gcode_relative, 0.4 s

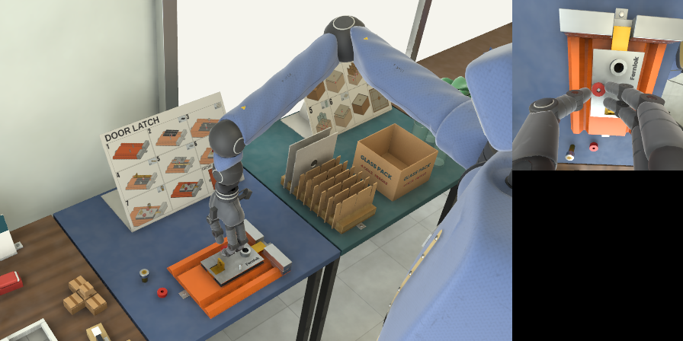R 674 -108 73, -1 -1 -100, -95 32 0, 21, tips 0 -23 177, 15 21 178, -15 21 178. Base. Camera 73 862 1283, 37 -68 -64, -85 -52 7

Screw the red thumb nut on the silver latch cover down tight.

G91 G1 X0.1 Y0.9 Z3.1 A-0.1 B0.2 C34.8 S11.8
M100 (thumb) 0.0 5.2 -1.1
M100 (index) 0.0 -4.3 -0.9
M100 (middle) 0.0 -3.0 -0.5
